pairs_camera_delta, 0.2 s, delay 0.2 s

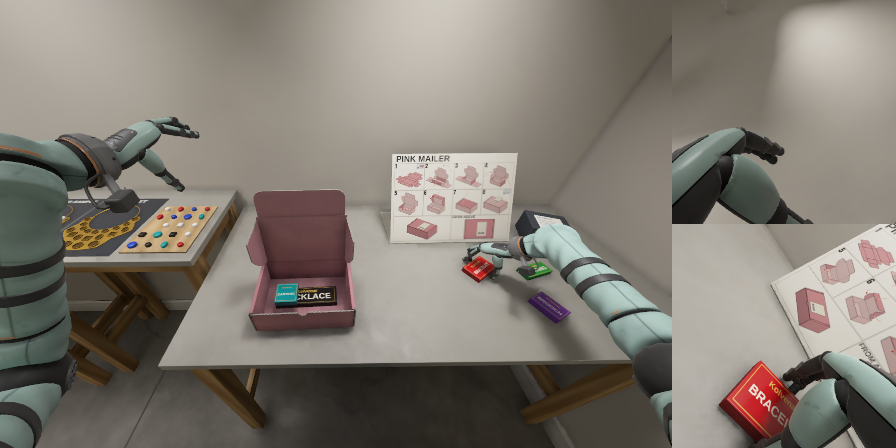R 440 132 683, -1 78 63, -54 -53 65, 68, tips 13 1 105, 17 87 105, 3 75 105. L -269 -114 399, 17 13 98, -17 98 -10, 81, tips 13 10 103, 18 -89 104, 3 -89 105. Base. Camera 544, 0 -78 -62

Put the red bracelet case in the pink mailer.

R: position x=+0 y=+0 z=+0 grip=-10 thumb thumb_x=+0 thumb_y=+7 thumb_z=+0 index index_x=+0 index_y=+0 index_z=+0 middle middle_x=+0 middle_y=-8 middle_z=+0 | L: position x=+0 y=+0 z=+0 thumb thumb_x=+0 thumb_y=-1 thumb_z=+0 index index_x=+1 index_y=-1 index_z=+0 middle middle_x=+0 middle_y=+0 middle_z=+0 | base forward=+0 left=+0 turn_left=+0.0
